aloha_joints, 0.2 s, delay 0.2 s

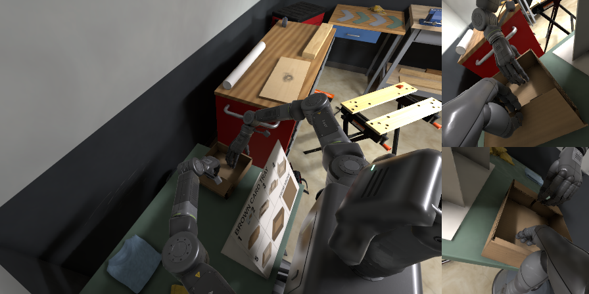R joints 77 70 -111 70 145 -59 -98, 395 -434 816, -8 7 -99, 31 95 4, 96, tips 15 -12 123, 21 106 124, 4 106 126, -13 107 122, -28 105 102. L joints 75 -15 -92 45 105 -47 -43, 450 -257 882, -1 -7 -100, 5 100 -7, 7, tips 16 -39 121, 20 -59 123, 4 -63 124, -13 -61 121, -27 -63 109. Torso joints 327. Base. Camera 167 184 1689, 31 -57 -76, -89 -46 -2
[1.308, -0.269, -1.600, 0.789, 1.825, -0.827, -0.759, 0.07, 0.016, -0.039, 0.121, 0.020, -0.059, 0.123, 0.004, -0.063, 0.124, -0.013, -0.061, 0.121, -0.027, -0.063, 0.109, 1.349, 1.223, -1.937, 1.228, 2.527, -1.031, -1.706, 1.00, 0.015, -0.012, 0.123, 0.021, 0.106, 0.124, 0.004, 0.106, 0.126, -0.013, 0.107, 0.122, -0.028, 0.105, 0.102, 0.327, 0.000, 0.000, 0.000]

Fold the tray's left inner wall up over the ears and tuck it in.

[1.330, -0.283, -1.624, 0.780, 1.808, -0.859, -0.723, 0.21, 0.015, -0.029, 0.125, 0.021, -0.065, 0.126, 0.004, -0.065, 0.125, -0.013, -0.065, 0.121, -0.027, -0.067, 0.109, 1.353, 1.211, -1.953, 1.227, 2.494, -1.024, -1.679, 1.00, 0.015, -0.012, 0.123, 0.021, 0.106, 0.124, 0.004, 0.101, 0.127, -0.013, 0.107, 0.122, -0.028, 0.105, 0.102, 0.327, 0.000, 0.000, 0.000]
